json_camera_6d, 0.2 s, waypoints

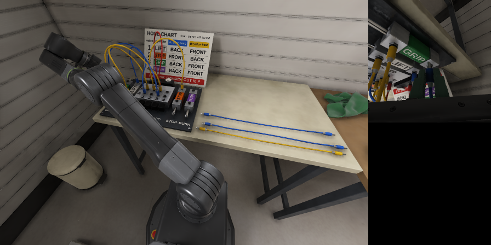R -399 -256 747, 49 27 83, -63 -55 55, 13. Base. Head 13 48. Camera 506, 0 -67 -74
{"arm": {"position": [-0.399, -0.256, 0.747], "rotation": [-0.602, 0.792, 0.100, -0.632, -0.549, 0.547], "gripper": 0.013}, "base": [0.000, 0.000, 0.000], "head": [0.228, 0.839]}

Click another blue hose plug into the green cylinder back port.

{"arm": {"position": [-0.349, -0.276, 0.782], "rotation": [-0.683, 0.691, 0.235, -0.461, -0.658, 0.596], "gripper": 0.000}, "base": [0.000, 0.000, 0.000], "head": [0.225, 0.838]}
